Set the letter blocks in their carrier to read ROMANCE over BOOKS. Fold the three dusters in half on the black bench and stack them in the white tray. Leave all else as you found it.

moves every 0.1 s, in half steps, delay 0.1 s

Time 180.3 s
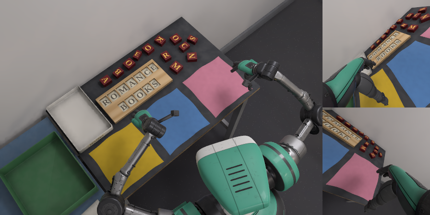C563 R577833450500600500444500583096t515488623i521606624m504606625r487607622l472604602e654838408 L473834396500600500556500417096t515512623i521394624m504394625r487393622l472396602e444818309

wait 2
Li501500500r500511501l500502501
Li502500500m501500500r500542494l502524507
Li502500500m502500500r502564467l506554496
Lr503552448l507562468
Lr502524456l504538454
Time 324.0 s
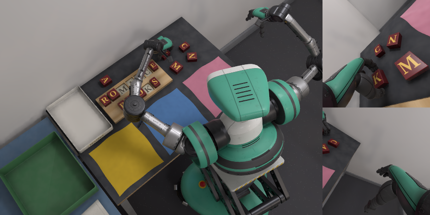C563 R601833523500600500452500588096t515488623i521606624m504606625r487607622l472604602e672839474 L491872514486598512434500425060t515491624i523416625m506416626r490459566l479461559e461823410

Lt500497500i500501500m500501500
Lt500492499i500503500m500503499r500500498l500500499
Lt501486498i500505499m500505498r500500497l500500497
Lt501483497i500509499m500508498
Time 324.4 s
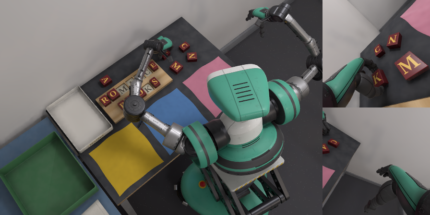C563 R601833523500600500452500588096t515488623i521606624m504606625r487607622l472604602e672839474 L491872514486598512434500425047t515483624i523421625m506421625r490459565l479461559e461823410

Lm500508498r500500497
Lt501483497i499510499m500509498r500500497l501499498
Ll501499498
Lr500500497l501499498
Ll500500498
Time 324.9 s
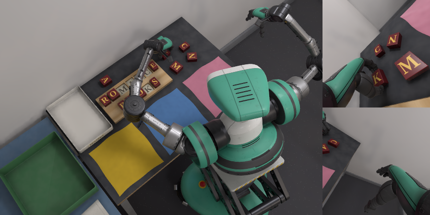C563 R601833523500600500452500588096t515488623i521606624m504606625r487607622l472604602e672839474 L491872514486598512434500425045t515482624i524422625m506422625r490459561l479460554e461823410

hold
Lr500499497l500500498
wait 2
L500480498r500499498l500499499e502486500
L498458498e504476500
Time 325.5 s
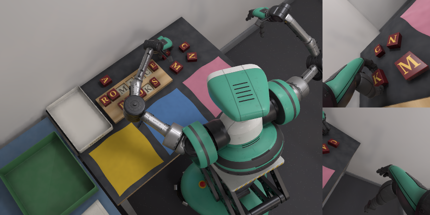C563 R601833523500600500452500588096t515488623i521606624m504606625r487607622l472604602e672839474 L491872514486598512434500425045t515482624i524422625m506422625r490459557l479459552e461823410

L498434494500498500500e504470496
L497424488500494500500
L492438476500484500500
L487464463500472500500
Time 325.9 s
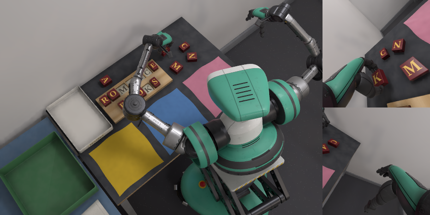C563 R601833523500600500452500588096t515488623i521606624m504606625r487607622l472604602e673838474 L490859513486598512436500423045t515482624i524422625m506422625r490458556l478459551e461817409

L485482457500466500500
L483490455500464500500
L483494457500464500500e489478455
L485494457500466500500e491480459
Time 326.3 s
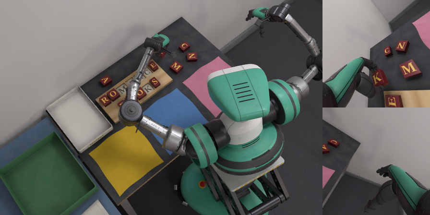C563 R601833523500600500452500588096t515488623i521606624m504606625r487607622l472604602e673839474 L487854504483598509456500410045t515482624i524422625m506422625r490458556l478459551e457812399

L485496457500466500500e493482460
L485496457498464500500
L483496457498464500500
L483496457500466500500
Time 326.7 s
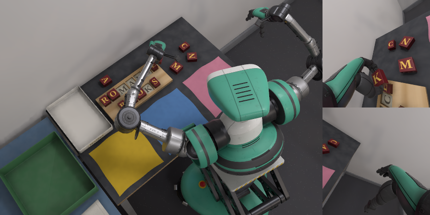C563 R601833523500600500452500588096t515488623i521606624m504606625r487607622l472604602e672839474 L483853495482598504481501402045t515482624i524422625m506422625r490458556l478459551e455808391

L485498457500466500500
L485500457498466500500
L483502457498464500500
L483502457498464500500
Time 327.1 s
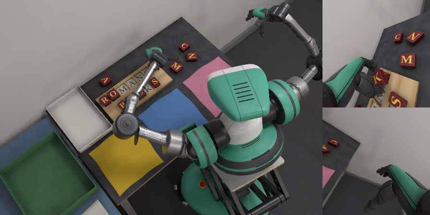C563 R601833523500600500452500588096t515488623i521606624m504606625r487607622l472604602e672839474 L479853485482598500507501400045t515482624i524422625m506422625r490458556l478459551e454808384

L483502459500466500500
L485504457500466502500e501492480
L485504457498466502500
L485502457498466500500
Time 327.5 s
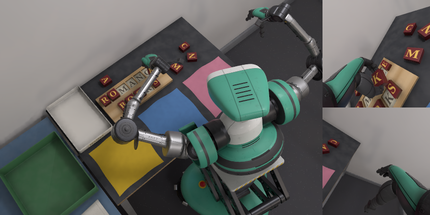C563 R601833523500600500452500588096t515488623i521606624m504606625r487607622l472604602e672839474 L476854476482598495533501406045t515482624i524422625m506422625r490458556l478459551e454807378

L483506457498464500500
L483510459498466500500
L488522467498472500500e494518494
L490534475500480500500e492526497
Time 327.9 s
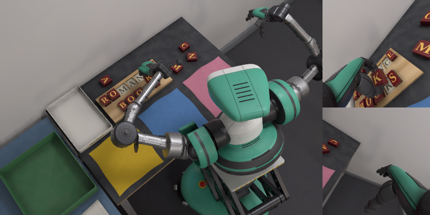C563 R601833523500600500452500588096t515488623i521606624m504606625r487607622l472604602e673838474 L472856466484598490556501417045t515482624i524422625m506422625r490458556l478459551e453808375

L495540486500488500500
L498536496
L500526500
L500514500
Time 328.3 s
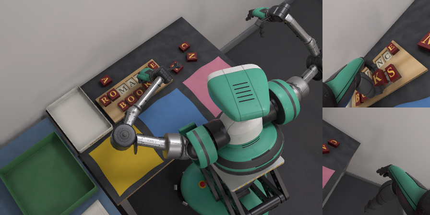C563 R601833523500600500452500588096t515488623i521606624m504606625r487607622l472604602e673839474 L471863463485598489565501424045t515482624i524422625m506422625r490458556l478459551e452812375

hold
hold
hold
hold
hold
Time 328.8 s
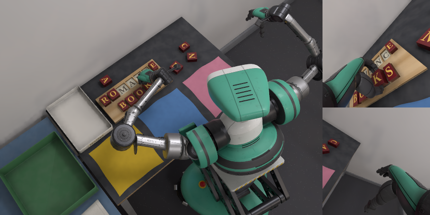C563 R601833523500600500452500588096t515488623i521606624m504606625r487607622l472604602e673839474 L471865463485598489564501423045t515482624i524422625m506422625r490458556l478459551e451813375

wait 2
L500500498
L500502498502498498500
L500504498
L500504498
L500504498t502483497m500508499r499499500
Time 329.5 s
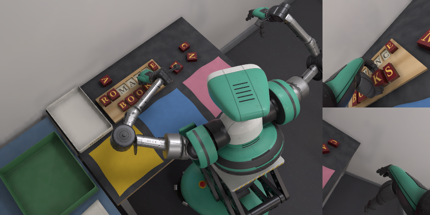C563 R601833523500600500452500588096t515488623i521606624m504606625r487607622l472604602e673839474 L471866463486598489565501424045t515482624i524422625m506422625r490458556l478459551e451814374

L500504500
L500506500
L500506500
L500506500
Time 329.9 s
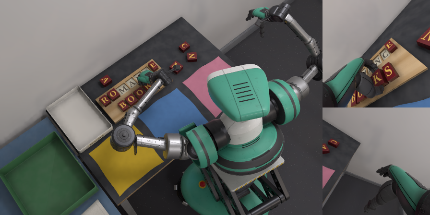C563 R601833523500600500452500588096t515488623i521606624m504606625r487607622l472604602e673839474 L470867463486598489565501424045t516482624i524422625m506422625r489457556l478459551e451814374

L500506500
L500504500
L500504498
L500504498
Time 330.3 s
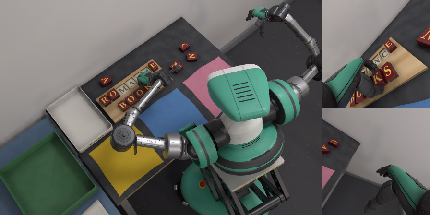C563 R601833523500600500452500588096t515488623i521606624m504606625r487607622l472604602e673839474 L470868463486598489565501424045t516482624i524422625m506422626r489457556l478459551e451814374

hold
L500502500
hold
hold
L500500500
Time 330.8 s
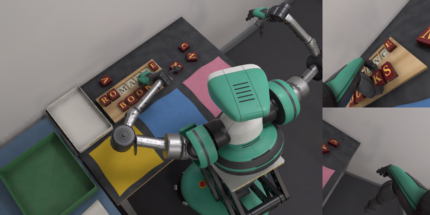C563 R601833523500600500452500588096t515488623i521606624m504606625r487607622l472604602e673839474 L470869463486598489565501424045t516482624i524423625m506422625r489457556l478459551e451815374

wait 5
Lt501490499i499505499m500504499
Lt500499500i500501500m500501500
Lt500501500i500499500m500499500
Lt500501500i500498500m500498500
Lt500502500i500498500m500498500
Lt500502500i500497500m500497500
Lt500505500i500495500m500496500r500501502l500501502
Li500494500r500500504l500501503
Lr500501504l501503504
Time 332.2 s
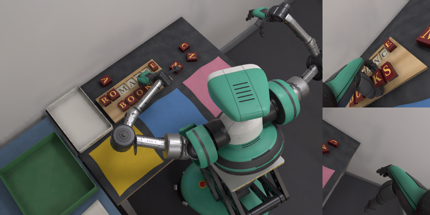C563 R601833523500600500452500588096t515488623i521606624m504606625r487607622l472604602e673839474 L470869463486598489565501424055t516488624i524417625m507418626r490458557l478459552e451815374

Lr501503504l501501505
Li500501500r501502504
Lr500502504l500500503
Lt499500500r500500502
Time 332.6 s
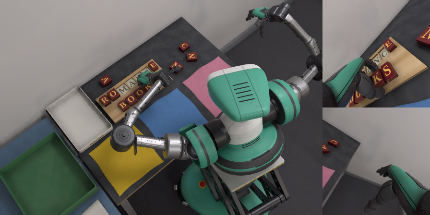C563 R601833523500600500452500588096t515488623i521606624m504606625r487607622l472604602e673839474 L470869463486598489565501424059t516490624i524415625m507416626r490460563l479461557e451815374

Lr500500502l500500502
L502496500
L502490500
L500480500i500501500r500500501
L500468498
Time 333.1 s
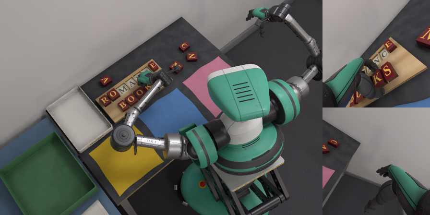C563 R601833523500600500452500588096t515488623i521606624m504606625r487607622l472604602e673839474 L471868463486598489565501424059t515490624i524416625m507416626r490460565l478461560e451814374

L500470498
L500484500
hold
L500498500
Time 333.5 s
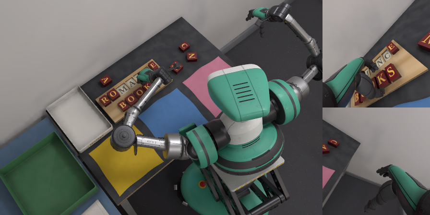C563 R601833523500600500452500588096t515488623i521606624m504606625r487607622l472604602e673839474 L471863463486598489565501424058t515490624i524416625m507416626r490460566l478461560e451813374

hold
L502492502t500498500i500501500m500501500
L506478506500502500500t501492500i500504500m500504499r500499499l501500499
L521470517500506500500t500498500i500501500m500501500r500499500l501500500
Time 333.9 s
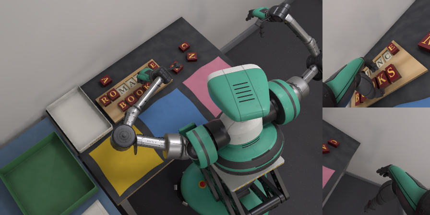C563 R601833523500600500452500588096t515488623i521606624m504606625r487607622l472604602e673839474 L471862463486598489565501424057t515489624i524417625m507417626r490460566l478461560e451813374

L542476533500512500500t500492500i500504500m500504500r500499499l500500499
L557484546500518500500t500503500i501500500m500500501r500500501l500500501e516470553
L564488552500522500500i501500500e520470559
L568490553500522500500i500499500m500499500e522476563
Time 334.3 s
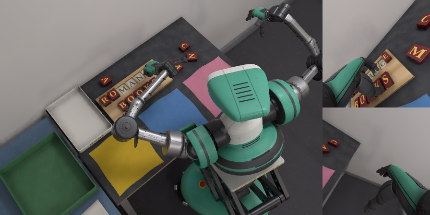C563 R601833523500600500452500588096t515488623i521606624m504606625r487607622l472604602e673838474 L480857471485598491557501418050t515484624i524420625m506420626r490460566l479461560e454808382

L570494555500522500500t500502500e525480564
L568496555500522500500
L568496555500524500500
L568498553500524500500l500500499
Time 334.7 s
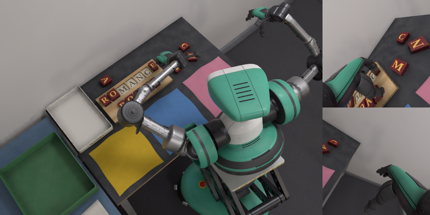C563 R601833523500600500452500588096t515488623i521606624m504606625r487607622l472604602e673838474 L495856483483598492542500409053t515488624i524419625m507419626r490460566l479461560e459804396

L568500555502522500500e534490556
L568502555502522500500
L568504555502522500500
L568504555502524498500
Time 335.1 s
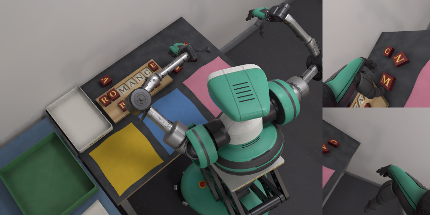C563 R601833523500600500452500588096t515488623i521606624m504606625r487607622l472604602e672839474 L510856495482598495526500403054t515488624i524419625m507419626r490460566l479461559e467802409

L568506553500524500500e542502551
L562510550500520500500
L551520541502516500500
L534528528502512500500
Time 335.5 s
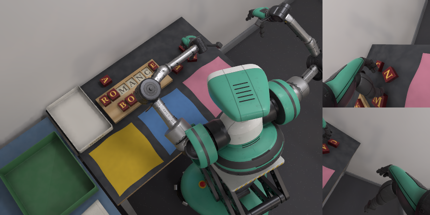C563 R601833523500600500452500588096t515488623i521606624m504606625r487607622l472604602e673838474 L524858506481598497510499401054t515488624i524419625m507419626r490460566l479461559e476803420

L515530513
L502526502
L500518498
L500510498
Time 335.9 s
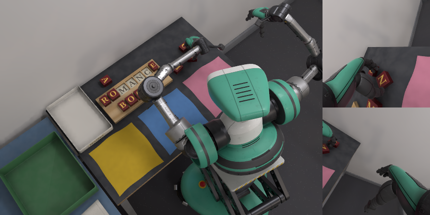C563 R601833523500600500452500588096t515488623i521606624m504606625r487607622l472604602e673838474 L527864509481598499506500400054t515488624i524419625m507419626r490460566l479461559e478807424

L500504500
hold
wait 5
L500500500
L498504500
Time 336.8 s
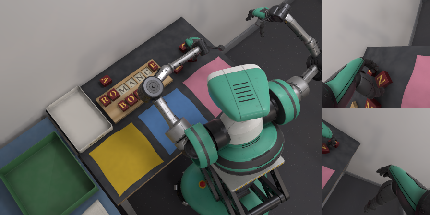C563 R601833523500600500452500588096t515488623i521606624m504606625r487607622l472604602e673838474 L528865509481598499506500400054t515488624i524419625m507419626r490460566l479461559e478807425

L498508498
L498510498
L500512500
L502512500
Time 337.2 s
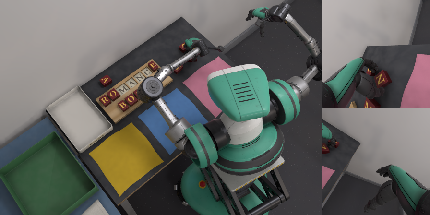C563 R601833523500600500452500588096t515488623i521606624m504606625r487607622l472604602e673838474 L527867509481598499506500400054t515488624i524419625m507419626r490460566l479461559e478808425

L502510500
L500510498
L500510498
L500508500e500500500
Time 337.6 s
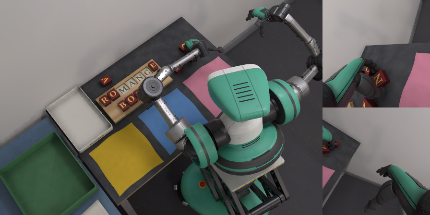C563 R601833523500600500452500588096t515488623i521606624m504606625r487607622l472604602e673838474 L527870509481598499506500400054t515488624i524419625m507419626r490460566l479461559e478809425

L500506500e502496500
L500504500
hold
hold
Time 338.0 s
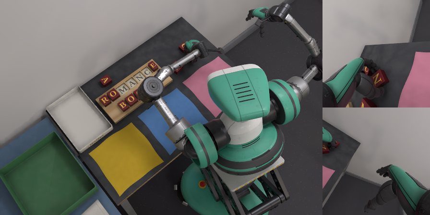C563 R601833523500600500452500588096t515488623i521606624m504606625r487607622l472604602e673838474 L527871509481598499506500400054t515488624i524419625m507419626r490460566l479461559e478809425

hold
Lt500495500i500505500m500505500
Lt500489500i500511500m500511500
Lt500498500i500501500m500501500
Lt500493499i500503500m500503499r500500498l500500499
Lt501486498i499505499m500505498r500500497l500500497
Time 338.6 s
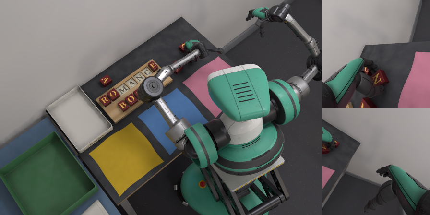C563 R601833523500600500452500588096t515488623i521606624m504606625r487607622l472604602e673838474 L527871509481598499506500400044t515483625i524424626m507424626r490460566l479461559e478809425

Lt501482496i499509498m499509497l501500497
Lt501484497r500500497
Lt501483497i499509499m500509498r500500497l501499498
Lm500509498l500500498
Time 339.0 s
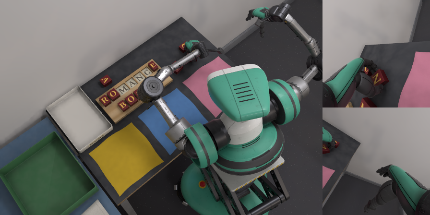C563 R601833523500600500452500588096t515488623i521606624m504606625r487607622l472604602e673838474 L527871509481598499506500400039t515480624i523425625m506426625r491460563l479461556e478809425

Lr500500497l500500498
Ll500500498
Lr499500497l500499498
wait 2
L500482498r500499498l500499498
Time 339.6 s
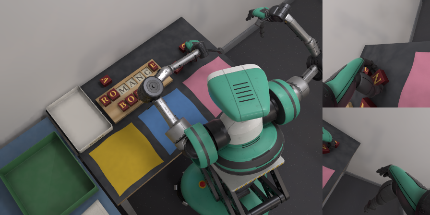C563 R601833523500600500452500588096t515488623i521606624m504606625r487607622l472604602e673838474 L527871509481598499506500400039t515480624i523426626m506426625r490460558l479459553e478809425

L496462496
L490440495500502500500
L481430491500506498500r500498499
L457444481500516500500e463484455
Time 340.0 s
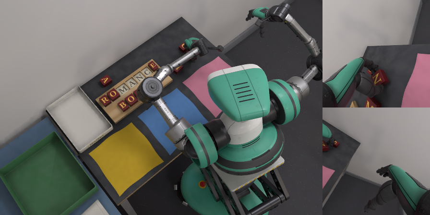C563 R601833523500600500452500588096t515488623i521606624m504606625r487607622l472604602e673838474 L526864509481598499506500400039t515480624i523426626m506426625r490459556l478459551e477807423

L434468469500526500500e443496436
L421482463500530500500
L419490464500532500500
L421492463500534500500
